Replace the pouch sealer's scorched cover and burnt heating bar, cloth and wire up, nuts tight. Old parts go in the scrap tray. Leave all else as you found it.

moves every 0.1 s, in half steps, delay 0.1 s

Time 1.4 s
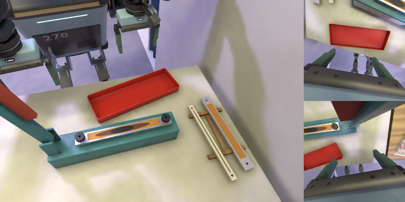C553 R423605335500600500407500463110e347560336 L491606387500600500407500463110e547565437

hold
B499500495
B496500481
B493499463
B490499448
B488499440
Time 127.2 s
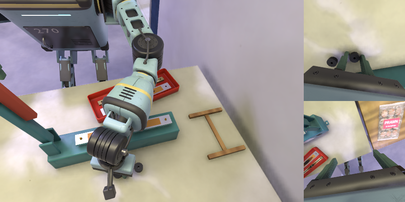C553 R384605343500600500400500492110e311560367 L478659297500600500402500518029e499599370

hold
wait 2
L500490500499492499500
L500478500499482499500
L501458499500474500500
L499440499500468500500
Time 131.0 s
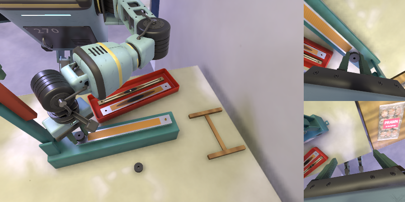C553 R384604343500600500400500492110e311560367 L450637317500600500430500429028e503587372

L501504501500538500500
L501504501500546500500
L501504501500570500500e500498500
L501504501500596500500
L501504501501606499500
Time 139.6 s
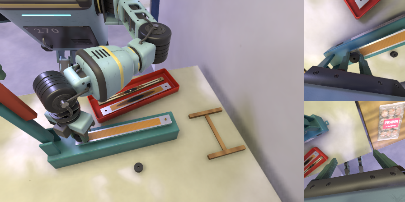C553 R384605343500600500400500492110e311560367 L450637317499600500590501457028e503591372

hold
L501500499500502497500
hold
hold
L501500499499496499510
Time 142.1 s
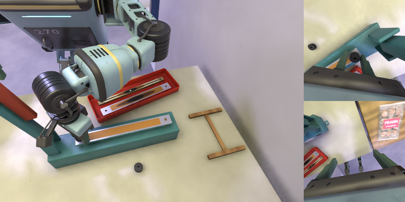C553 R384605343500600500400500492110e311561367 L450637317500600500410500544038e503589372

L500502500499388501500e500492500
L500504500499390501500
L501496499500394500500
L500498500500408500500
L500502500500428500500e499498499
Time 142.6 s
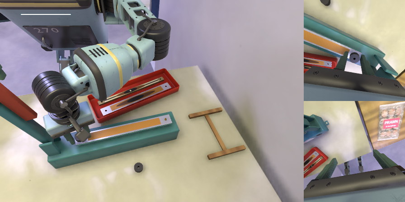C553 R384605343500600500400500492110e311560367 L450637317500600500417500445038e503588372

L500500500500460500500
hold
hold
L500500500500500500462
hold
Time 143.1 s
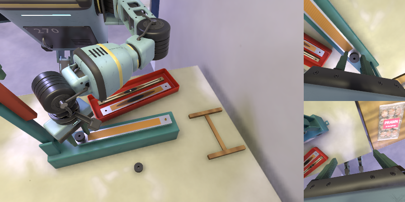C553 R384604343500600500400500492110e311560367 L450637317500600500440500420038e503587372

hold
hold
L500502500500506500500
L500502500500530500500
L500502500500558500500
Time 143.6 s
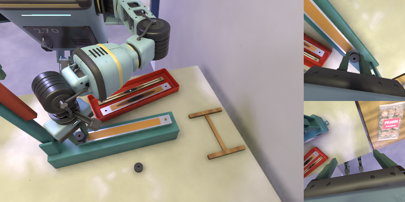C553 R384605343500600500400500492110e311560367 L450637317500600500439500421028e503587372

L500502500500584500500e500498500
L500502500500602500500
L501502501500610500500
L501502501500610500500
L501502501501610499500e500500500
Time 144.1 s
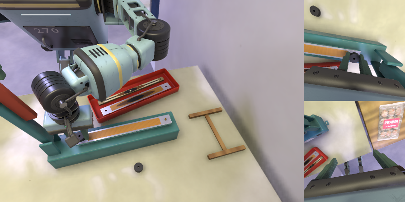C553 R383605343500600500400500492110e311560367 L450637317500600500401500489028e503588372

L501502501501610499500
L501502501501610499500
L503502503501610499500e499500499
L504502502501610499500
L504502502501610499500
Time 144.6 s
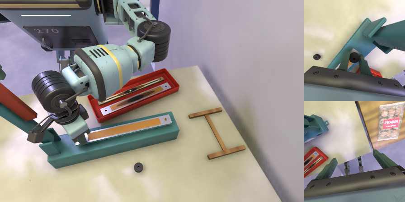C553 R383604343500600500400500492110e311560367 L450637317499600499440500580028e503589372

L504502502501610499500
L503502500503610497500e496498498
L504502499503610497500
L504502499501610499500
L504502499501610499500e500500500
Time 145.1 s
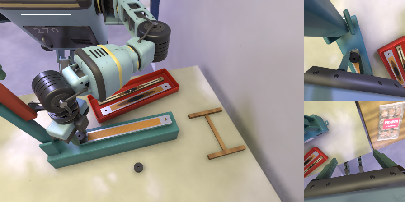C553 R384605343500600500400500492110e311560367 L450637317499600500539501592028e503589372

L504502499501610499500
L503502497501610499500
L503502497500610497500e500500500
L503502497500610497500
L503502497500608497500
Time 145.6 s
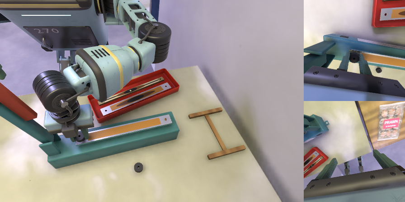C553 R384605343500600500400500492110e311561367 L450637317499600500599501512028e503590372

L503502497500594497500e496498498
L500502497500574497500
L500502497500542497500
hold
hold
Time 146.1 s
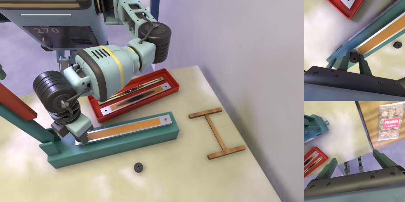C553 R384605343500600500400500492110e311560367 L450637317499600500581501441028e503590372

hold
L500502497499496499510
L500502497499490499500
L501500499500468497500
L500498500500442497500
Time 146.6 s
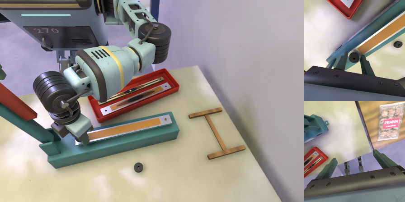C553 R384605343500600500400500492110e311560367 L450638317499600500582501443038e503591372

L500498500499416499500e501496501
L500500500499398501500
L500500500499392501500e499492499
L500500500500390500500
L500500500500388500500
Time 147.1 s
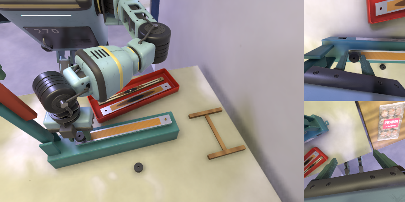C553 R384604343500600500400500492110e311560367 L450638317500600500598500518038e503590372

L500502500500390500500
L500500500500390500500e501496501
L500500500500390500500
L500498500499390499500
L500500500499390499500e501496501
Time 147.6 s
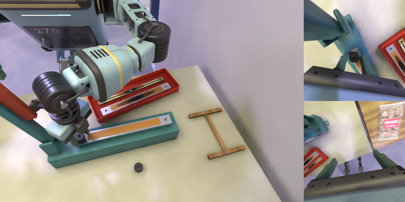C553 R384605343500600500400500492110e311560367 L450638317500600500533500594038e503590372

L500500500500390500500
L500500500500390500500e501496501
L500500500499390501500
L500500500499388501500
L500498500500388500500e497492500
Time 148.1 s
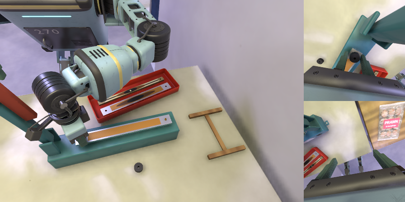C553 R384605343500600500400500492110e311561367 L450638317500600500436500576038e503589372

L500500500500390500500
L499500499499390499500
L500504500500390500500e499498499
L500498500499390501500
L501498501500392500500
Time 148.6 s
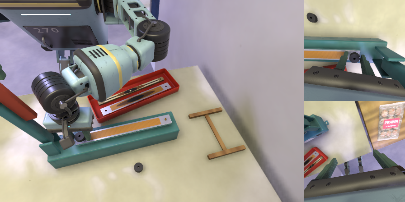C553 R384605343500600500400500492110e311560367 L450638317500600500402500482038e503588372

L500500500500408500500e501498501
L500502500499430499500
L500500500500460500500
hold
L500500500500498500500
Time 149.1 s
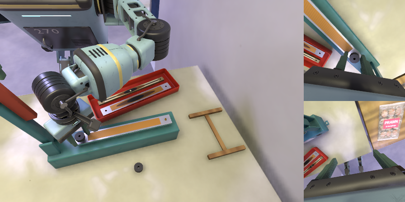C553 R384605343500600500400500492110e311561367 L450638317500600500439500421038e503588372

L500500500500500500462
hold
hold
hold
L500500500500506500500
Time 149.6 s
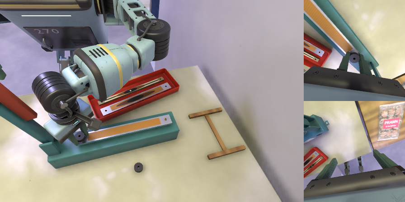C553 R384605343500600500400500492110e311561367 L450638317500600500440500420028e503588372

L500500500500530500500
L500500500500558500500e501500501
L500500500500584500500
L500500500500602500500e500500500
L501500501500608500500
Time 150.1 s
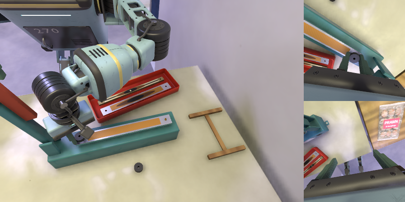C553 R384604343500600500400500492110e311560367 L450638317500600500413500450028e503588372

L501500501501610499500
L501500501501610499500e501502501
L501500501501612499500
L501500501501610499500
L501500501501610499500e501500501
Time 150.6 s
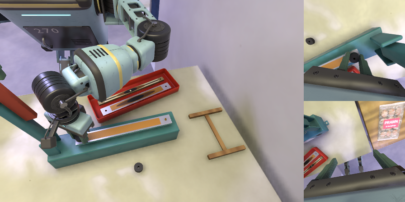C553 R383605343500600500400500492110e311560367 L450638317500600500413500549028e503589372

L503500500501610499500
L503500500501610499500
L503500500501610499500e500500500
L503500500501610499500
L503500500501610499500e496496498
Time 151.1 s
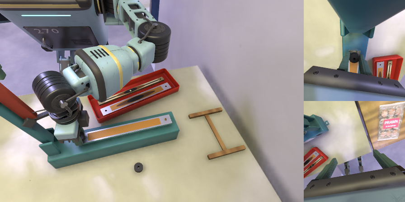C553 R384605343500600500400500492110e311561367 L450638317499600499499501600028e503590372

L504500499500610497500
L504500499500610497500
L504500499500610497500
L503500497500610497500e499500499
L503500497500610497500
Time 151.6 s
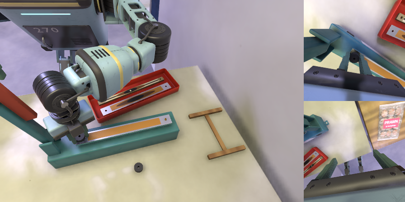C553 R383605343500600500400500492110e311560367 L450638317499600500586501551028e503590372

L503500497500610497500e494494497
L503500497500606497500
L501500499500592497500
L500500497500574497500
L500500497500542497500
